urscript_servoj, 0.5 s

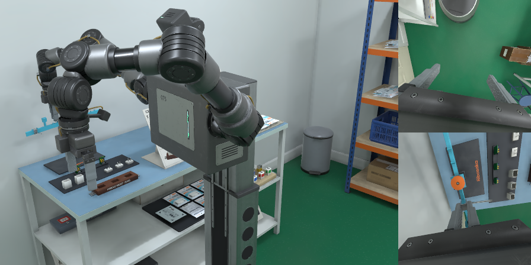R joints -11 114 -25 69 -63 34 65, 288 -792 1050, 0 0 -100, -18 98 0, 13. L joints 137 17 -125 88 -74 45 153, 544 204 1232, 0 0 -100, 0 100 0, 110. Torso joints 776. Base. Camera 853 1096 1703, -56 -74 -38, -80 61 -2
servoj([-0.1971, 1.9848, -0.4381, 1.2079, -1.0934, 0.6002, 1.1276]) # right
rq_move(225) # right
servoj([2.3893, 0.3002, -2.1881, 1.5387, -1.2896, 0.7818, 2.6733]) # left
rq_move(0) # left
set_torso([0.776])
set_base([0.000, 0.000, 0.0000])

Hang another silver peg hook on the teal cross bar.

servoj([-0.2494, 1.9771, -0.4092, 1.1920, -1.0803, 0.5978, 1.1333]) # right
rq_move(255) # right
